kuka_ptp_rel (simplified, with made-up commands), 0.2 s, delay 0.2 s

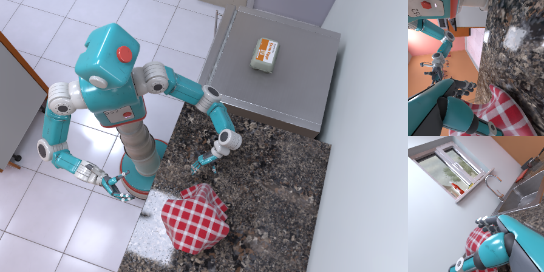R joints 21 33 -28 123 -130 17 -87, 350 -9 1132, 8 97 25, 100 -8 -1, 63, tips 10 -8 81, 14 69 82, 3 70 83, -8 70 80, -19 69 68. L joints 17 49 7 95 97 -88 -114, 341 239 1001, 61 -20 -77, 32 95 0, 63, tips 10 8 81, 14 -69 82, 3 -70 83, -8 -70 80, -19 -69 68. Torso joints 430. Camera 614 129 2122, -34 12 -93, 27 96 3

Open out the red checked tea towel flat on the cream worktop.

L: PTP_REL {A1 1.67, A2 -1.14, A3 -2.17, A4 -2.16, A5 -1.60, A6 0.72, A7 -1.50}
